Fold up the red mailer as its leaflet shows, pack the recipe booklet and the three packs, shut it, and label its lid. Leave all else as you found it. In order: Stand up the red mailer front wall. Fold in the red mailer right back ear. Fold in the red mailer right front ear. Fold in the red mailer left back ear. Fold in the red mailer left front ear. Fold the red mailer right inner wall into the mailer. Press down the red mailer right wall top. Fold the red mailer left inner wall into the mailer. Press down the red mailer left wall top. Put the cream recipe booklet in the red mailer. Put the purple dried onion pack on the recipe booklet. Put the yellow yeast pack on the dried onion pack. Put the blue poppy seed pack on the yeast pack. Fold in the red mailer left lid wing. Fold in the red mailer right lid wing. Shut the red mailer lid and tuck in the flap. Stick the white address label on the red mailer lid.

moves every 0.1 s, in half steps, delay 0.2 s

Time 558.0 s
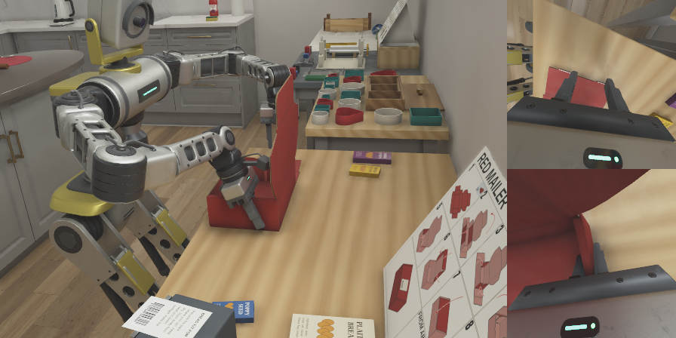C523 R497637491539592491478500402009e440576435 L514631597500600500599500490051e480576661

L499524491
L497508486
L496504483
L497502486500500500500
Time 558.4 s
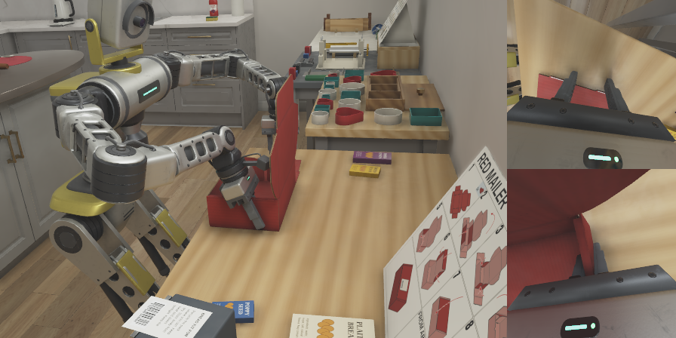C523 R497637491539592491478500402009e440576435 L514639597500600500599500490051e481578660

L499502493501500503500
L499498493502500512500
L499494493503500523500
L499494493505500530500
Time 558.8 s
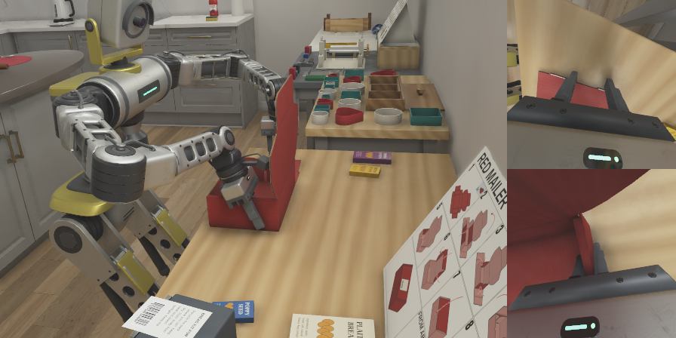C523 R497637491539592491478500402009e440576435 L514639596497600502599503490051e483579658

L499494493505502530500
L498496495496518520500
L498500495484532508500
L498500495462522504500
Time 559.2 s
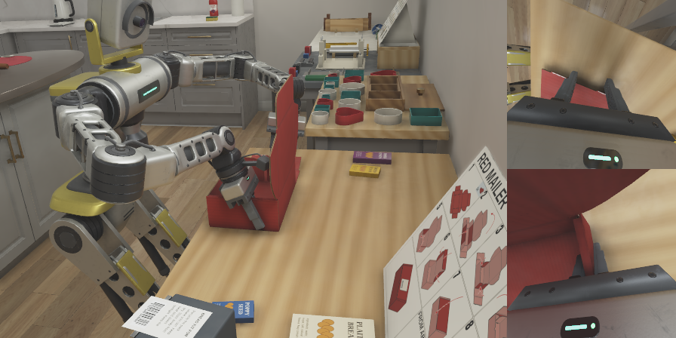C523 R497637491539592491478500403009e440576435 L514637595480598506597521488051e488579653

L496498488438506503500
L494494482424496501500
L494488478418494499500
R505508504500498494500 L495480476418496499500
